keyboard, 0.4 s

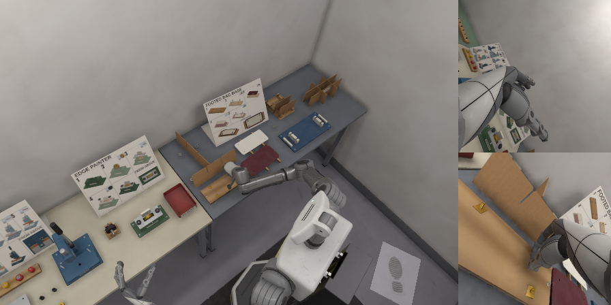R 82 1704 954, 15 97 19, -63 -5 78, 0, tips 19 45 122, 20 58 124, 7 48 73, -11 45 65. L -284 1248 306, 5 -17 98, 100 -2 -6, 104, tips 9 10 133, 25 -112 135, 7 -113 135, -11 -113 131. Base. Camera 1735, 4 84 54, 100 -4 0

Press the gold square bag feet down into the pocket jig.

R> a2 f4 w6 i1 l1 thumb 0 -1 1 index -1 1 0
